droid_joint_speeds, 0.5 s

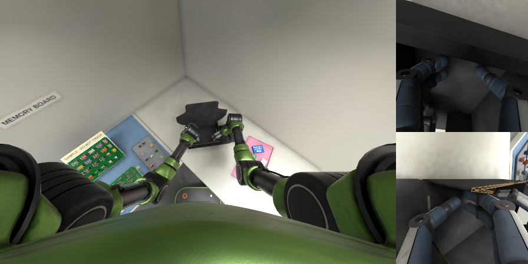R joints 0 13 66 4 -81 -113, 493 -120 30, -26 65 -71, -27 66 70, 4, tips 0 -11 146, 12 11 147, -12 10 146. L joints -27 6 76 -27 -51 -119, 519 16 22, 3 -17 -98, 95 32 -3, 41, tips 0 30 146, 12 -29 147, -12 -29 147. Torso joints 812. Base. Head 0 63. Camera 93 -1 938, 45 0 -89, 0 -100 0

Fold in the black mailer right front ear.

[0.39, 0.05, -0.01, 0.01, -0.04, 0.08, 0.85, 0.000, -0.012, 0.000, 0.000, 0.011, 0.000, 0.000, 0.013, 0.000, 0.00, 0.00, 0.00, 0.00, 0.00, 0.00, 0.64, 0.000, 0.002, -0.002, 0.000, 0.000, 0.000, 0.000, 0.000, 0.000, 0.000, 0.000, 0.000, 0.000, 0.00, 0.00]
